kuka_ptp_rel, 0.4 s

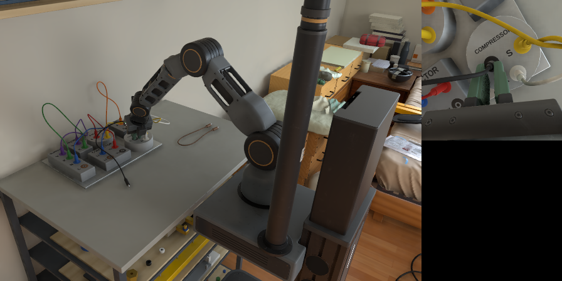R joints 0 44 93 -36 20 56, 643 -40 75, 44 -20 -87, -42 -91 0, 11. Torso joints 518. Base. Camera -283 806 772, 48 -72 -50, -82 -58 4

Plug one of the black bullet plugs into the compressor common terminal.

PTP_REL {A1 -0.07, A2 1.15, A3 0.24, A4 -2.36, A5 -1.07, A6 2.55}
GRIP(0.0)
